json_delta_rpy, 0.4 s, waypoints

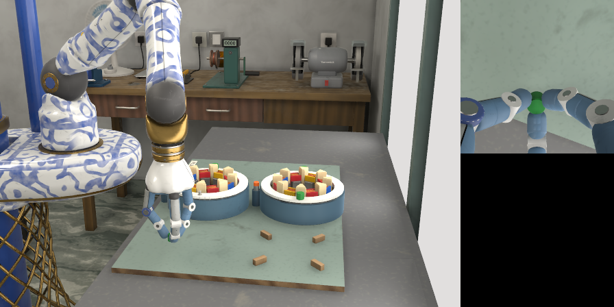R 340 -404 61, 0 0 -100, 96 -27 0, 11, tips 0 -14 146, 11 7 146, -12 6 146. Base. Camera 421 -1359 528, 3 95 -31, 100 -4 -1

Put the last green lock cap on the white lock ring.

{"arm": {"position": {"x": 23.8, "y": 69.8, "z": 53.1}, "rotation": {"roll": 0.3, "pitch": -0.3, "yaw": -10.9}, "grip": 0.00, "thumb": {"thumb_x": 0.0, "thumb_y": 9.1, "thumb_z": -4.3}, "index": {"index_x": -11.0, "index_y": -8.0, "index_z": -7.0}, "middle": {"middle_x": 10.9, "middle_y": -6.3, "middle_z": -6.4}}, "base": {"forward": 0.1, "left": 0.0, "turn_left": 0.0}}
